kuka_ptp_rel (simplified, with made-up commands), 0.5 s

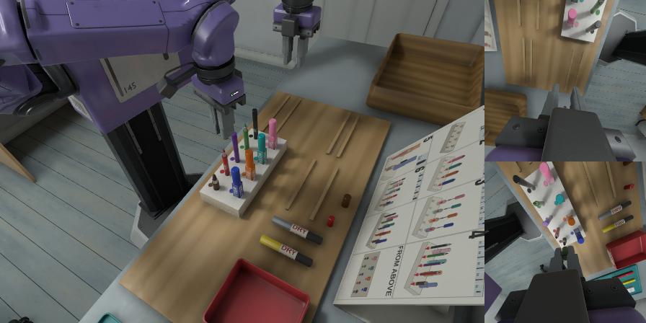R joints 133 21 66 102 -24 -94 13, 426 -28 216, 0 -1 -100, 99 -12 0, 12. L joints 133 68 69 123 -25 -121 16, 393 256 225, 0 0 -100, -98 -20 0, 25. Torso joints 658. Base. Camera 773 -312 610, -49 46 -74, 74 67 -7

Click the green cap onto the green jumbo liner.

R: PTP_REL {A1 -3.12, A2 -13.04, A3 1.37, A4 -3.82, A5 -2.82, A6 7.07, A7 2.92}
R: GRIP(0.0)
L: PTP_REL {A1 0.02, A2 -0.08, A3 0.01, A4 0.06, A5 0.00, A6 0.04, A7 0.10}
